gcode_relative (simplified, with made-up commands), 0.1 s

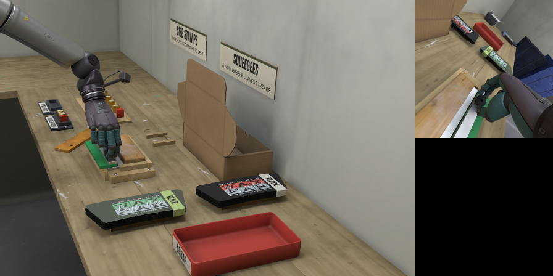R 615 -69 65, 0 0 -100, 40 -92 0, 22, tips 14 25 125, 24 63 125, 6 61 126, -10 40 66, -21 39 60. Base. Camera 676 -1388 631, 14 92 -37, 99 -13 4

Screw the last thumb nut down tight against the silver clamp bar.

G91 G1 X-0.4 Y-0.1 Z-0.3 A0.1 B-0.1 C-11.1 S6.4
M100 (index) -0.3 -1.5 -0.1
M100 (little) 1.0 0.0 0.0
